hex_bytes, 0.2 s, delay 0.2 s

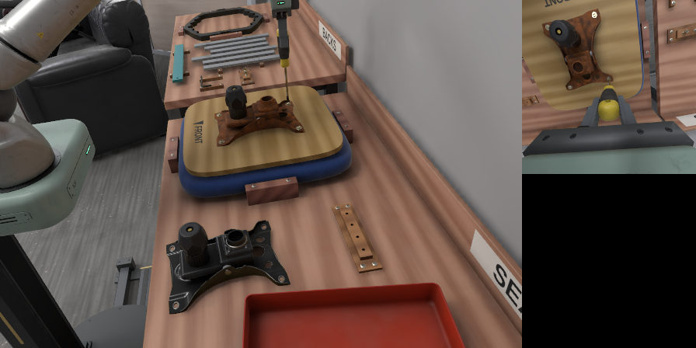R 18 359 1091, 0 100 0, 0 0 100, 31. Base. Camera 624, -7 58 81, 99 11 0

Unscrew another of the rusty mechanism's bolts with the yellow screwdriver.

8027FE830803801681CE2800800800
